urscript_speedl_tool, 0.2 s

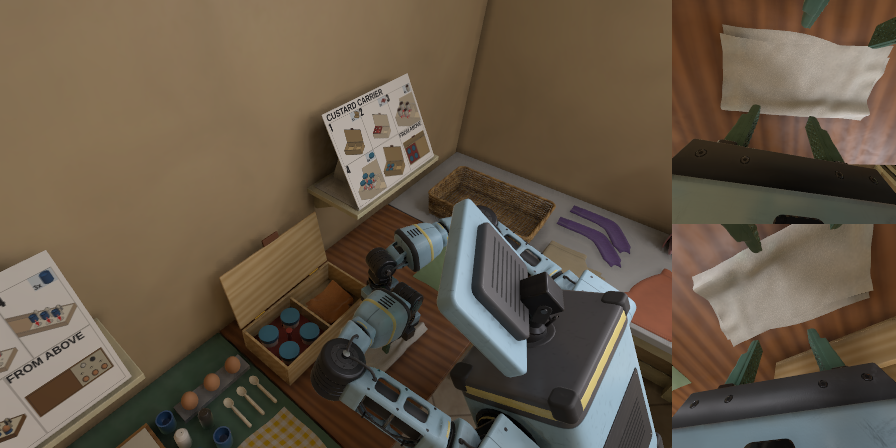R 136 1071 833, 3 100 -4, -80 0 -60, 64. L 176 1070 721, -3 100 5, 80 0 61, 64. Base. Camera 1141, 0 65 76, 100 0 0

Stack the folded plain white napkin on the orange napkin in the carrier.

speedl(in_tool([0.007, 0.037, 0.025, 0.01, 0.01, -0.13]), a=5) # right
rq_move(106) # right
speedl(in_tool([0.006, 0.042, 0.025, 0.01, 0.00, -0.13]), a=5) # left
rq_move(106) # left
set_base([0.000, 0.000, 0.00])
